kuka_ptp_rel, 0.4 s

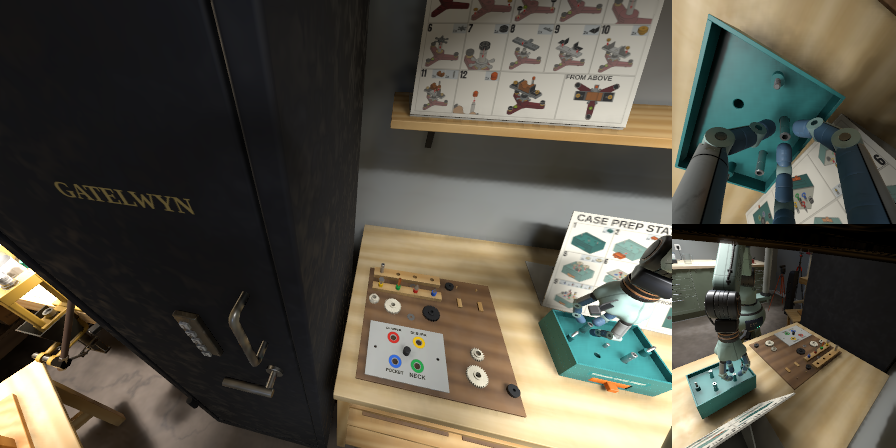R joints 35 43 78 4 52 -34, 495 -347 958, 4 -3 -100, 100 -5 4, 22, tips 0 -19 146, 16 10 146, -17 10 146. Torso joints 305. Base. Camera 53 226 1567, 74 15 -65, 20 -98 0

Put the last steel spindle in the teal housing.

PTP_REL {A1 -3.90, A2 -4.09, A3 3.03, A4 -0.67, A5 0.87, A6 4.32}
GRIP(22.3)
